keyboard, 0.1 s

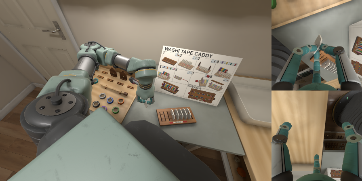R 536 442 -178, 0 100 0, -75 0 66, 142, tips 0 -82 147, 71 41 147, -71 41 147. L 54 491 318, 8 99 9, 19 -10 98, 10, tips 0 15 147, 6 -4 145, -14 -8 148. Base. Head 42 52. Camera 592, 0 78 62, 100 0 0

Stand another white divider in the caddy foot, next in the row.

L> d21 s10 e2 x10
